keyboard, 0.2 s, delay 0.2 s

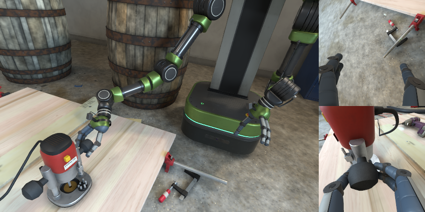R -274 551 522, -49 54 -68, -81 -1 58, 43, tips 0 -48 151, 12 12 144, -12 11 144. L 424 468 556, -35 76 -54, -29 46 84, 126, tips 0 75 145, 12 -74 147, -12 -74 147. Camera 773, 4 53 85, 100 -8 0

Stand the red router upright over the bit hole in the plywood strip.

R> w3 q1 x15
